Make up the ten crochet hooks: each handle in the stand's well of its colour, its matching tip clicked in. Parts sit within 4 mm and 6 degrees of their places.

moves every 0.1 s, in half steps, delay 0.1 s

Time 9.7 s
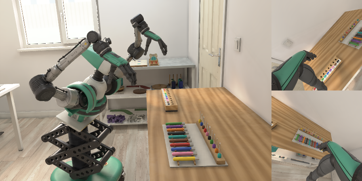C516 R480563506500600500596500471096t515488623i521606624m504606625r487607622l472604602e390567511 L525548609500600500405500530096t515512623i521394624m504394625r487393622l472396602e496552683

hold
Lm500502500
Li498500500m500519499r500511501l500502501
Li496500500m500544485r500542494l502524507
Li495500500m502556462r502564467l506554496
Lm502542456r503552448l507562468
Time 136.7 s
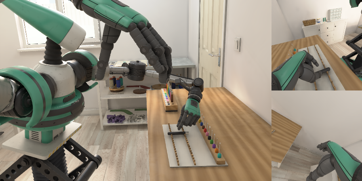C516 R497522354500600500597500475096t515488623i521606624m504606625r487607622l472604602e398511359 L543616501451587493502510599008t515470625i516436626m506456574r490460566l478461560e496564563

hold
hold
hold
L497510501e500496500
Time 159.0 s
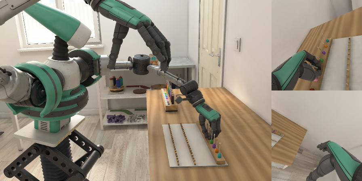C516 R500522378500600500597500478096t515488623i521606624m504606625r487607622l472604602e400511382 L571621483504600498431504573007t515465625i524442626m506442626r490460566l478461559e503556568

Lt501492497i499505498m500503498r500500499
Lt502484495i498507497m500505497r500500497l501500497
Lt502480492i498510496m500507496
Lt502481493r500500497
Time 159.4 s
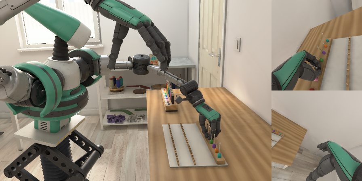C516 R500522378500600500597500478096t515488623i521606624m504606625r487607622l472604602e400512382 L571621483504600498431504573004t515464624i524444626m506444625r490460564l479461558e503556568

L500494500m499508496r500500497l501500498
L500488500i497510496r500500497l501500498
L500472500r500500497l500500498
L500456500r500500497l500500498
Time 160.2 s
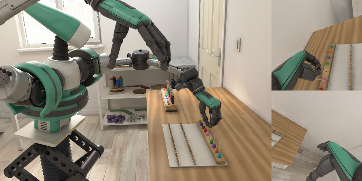C516 R500522378500600500597500478096t515488623i521606624m504606625r487607622l472604602e400511382 L571605483504600498431505572003t515463624i524444625m506444625r490460558l479460553e503550569

L486434557500484500500r500499499l500499499
L479448584500476500500e467468573
L475462600500468500500
L473474606500462500500r499499499l500499499
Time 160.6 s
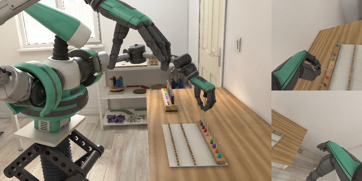C516 R500522378500600500597500478096t515488623i521606624m504606625r487607622l472604602e400511381 L569593494505600498423505564003t515463624i524444625m506444625r490459557l478459552e499544580

L473486606499460502500
L476492603499460502500
L477496601500460500500r500498500
L476496598500460500500
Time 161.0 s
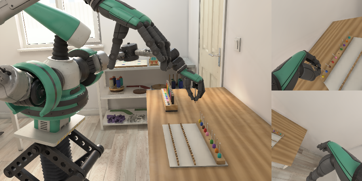C516 R500522378500600500597500478096t515488623i521606624m504606625r487607622l472604602e400511381 L562589519506600498407506537003t515463624i524444625m506444625r490458556l478458551e488543596

L477496596500460500500
L477496596500460500500e450504545
L476496598502460501500
L475496600502460501500
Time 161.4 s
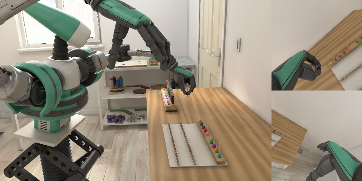C516 R500522378500600500597500478096t515488623i521606624m504606625r487607622l472604602e400511381 L557588539507600500401507508003t515463624i524444625m506444625r490457556l478458551e477545607

L476496604500460500500
L473496610499462502500
L473498612499466502500
L473500612500470500500
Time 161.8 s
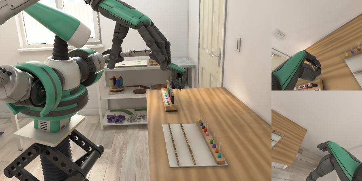C516 R500522378500600500597500478096t515488623i521606624m504606625r487607622l472604602e400511381 L552587562507600501402507480003t515463624i524444625m506444625r490457556l478458551e465548615

L475506602502478501500
L479512584502488501500
L485516559
L491520533
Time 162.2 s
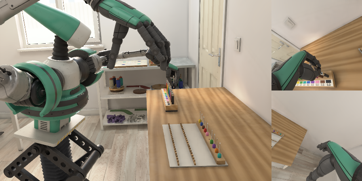C516 R500522378500600500597500478096t515488623i521606624m504606625r487607622l472604602e400511381 L547589582507600502406507467003t515463624i524444625m506444625r490457556l478458551e452552621

L497518514
L501514503
L502508501
hold
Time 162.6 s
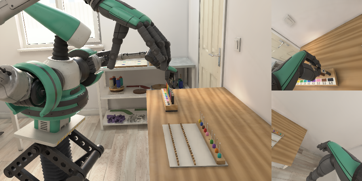C516 R500522378500600500597500478096t515488623i521606624m504606625r487607622l472604602e400511381 L546592584506600502406507468003t515463624i524444625m506444625r490457556l478458551e448553622

hold
hold
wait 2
L498512495
L499524493501502503500
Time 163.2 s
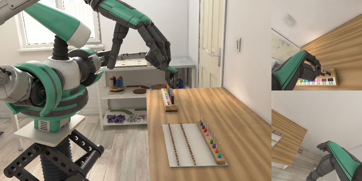C516 R500522378500600500597500478096t515488623i521606624m504606625r487607622l472604602e400511382 L546592585506600502406507467003t515463624i524444625m506444625r490457556l478458551e448553622

L500524496
L502514501
L501510503
L499510502
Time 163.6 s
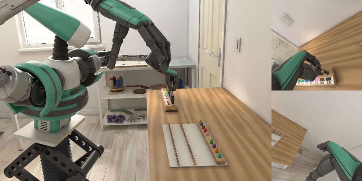C516 R500522378500600500597500478096t515488623i521606624m504606625r487607622l472604602e400511382 L546597584505600503405506468003t515463624i524444625m506444625r490457556l478458551e448553621

L498510499
L498512499
hold
hold
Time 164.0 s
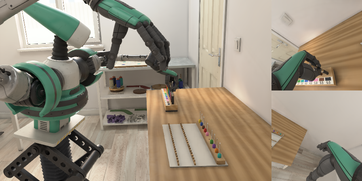C516 R499522378501600500597499478096t515488623i521606624m504606625r487607622l472604602e400511382 L546597584506600503405507468003t515462624i524444625m506445625r490457556l478458551e448553621

L501516503497500507500
L502520505494500510500
L501522509485500505500e488508502
L499518508481500493500t501484494e468516505
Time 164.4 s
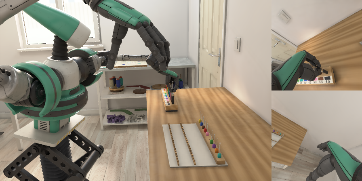C516 R499522378501600500597499478096t515488623i521606624m504606625r487607622l472604602e400511381 L546598584503600500405503468002t515462624i524444625m506445625r490457556l478458551e449553621

L492512503494498483500e462516504
L489508496511498478500
L496506490524500488500t502484494
L502506490529500503500
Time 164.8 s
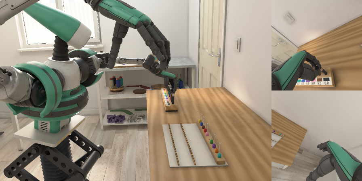C516 R499521378501600500597499478096t515488623i521606624m504606625r487607622l472604602e400512382 L546601584514599499406513468001t515461623i524445625m506446624r490457556l478458551e443556622

L507508492520498519500
L510508497508498529500
L507510503491500529500
L503512508477500521500
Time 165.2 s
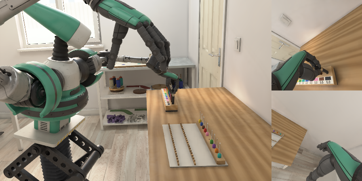C516 R499522378501600500597499478096t515488623i521606624m504606625r487607622l472604602e400512382 L547601583501599510405504468000t515461624i523446625m506446624r490457556l478458551e452553621

L497512512471500502500
L493514512475498486500
L489514506491498475500
L487514499506498474500
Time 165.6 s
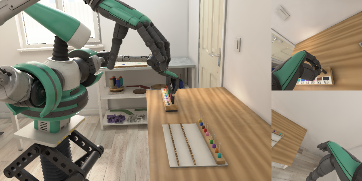C516 R499522378500600500597499478096t515488623i521606624m504606625r487607622l472604602e400512382 L547601585505600493406502467000t515461624i523446625m506446624r490457556l478458551e448554622

L494514493514500491500
L500512494515500510500
L506510496512500520500
L506508500506500522500
